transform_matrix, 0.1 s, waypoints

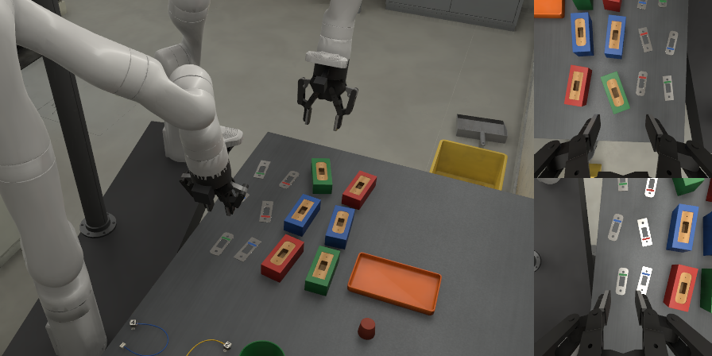R 293 -110 127, 2 28 -96, 99 -11 -1, 35. L 459 199 149, -5 -29 -96, -99 16 1, 62. Camera 553 -933 905, -15 76 -64, 98 20 1
right matrix: 0.109 0.994 0.023 0.293 0.954 -0.112 0.278 -0.110 0.279 -0.009 -0.960 0.127; gripper: 0.035
left matrix: -0.152 -0.987 -0.054 0.459 -0.944 0.162 -0.288 0.199 0.293 0.007 -0.956 0.149; gripper: 0.062

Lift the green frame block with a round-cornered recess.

right matrix: 0.232 0.971 0.066 0.289 0.929 -0.241 0.282 -0.109 0.290 -0.004 -0.957 0.090
left matrix: 0.086 -0.996 0.027 0.461 -0.944 -0.090 -0.316 0.200 0.317 0.001 -0.948 0.121
